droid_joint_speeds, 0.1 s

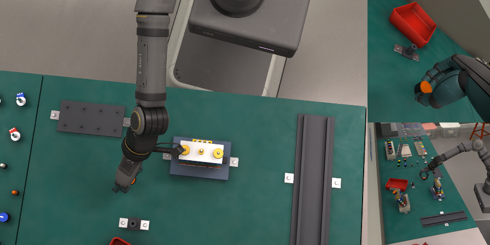R joints -127 -43 -123 91 -72 38 54, 603 -117 49, 3 -1 -100, 94 -35 3, 21, tips 13 23 104, 18 56 105, 3 57 105. Torso joints 429. Base. Camera 703 50 1344, -20 -6 -98, -27 96 -1

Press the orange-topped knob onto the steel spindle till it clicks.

[0.31, 0.56, 0.46, 0.39, 0.38, 0.13, 0.09, 0.93, 0.000, 0.000, 0.000, 0.000, 0.000, 0.000, 0.000, 0.000, 0.000, 0.000, 0.000, 0.000, 0.00]
